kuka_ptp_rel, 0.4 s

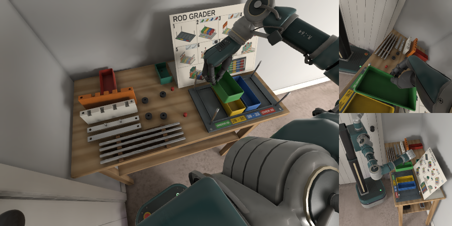R joints 123 99 -117 106 -59 87 119, 344 -375 169, -14 0 -99, 28 96 -4, 0, tips 15 40 125, 24 52 126, 7 54 125, -10 43 56, -22 42 51. Torso joints 637. Base. Head -32 59. Camera 110 -42 564, 44 -27 -85, -53 -85 0

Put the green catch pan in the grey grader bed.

PTP_REL {A1 0.72, A2 0.85, A3 -3.99, A4 2.12, A5 -4.50, A6 -4.11, A7 2.54}
SET_torso({t1 -1.2})
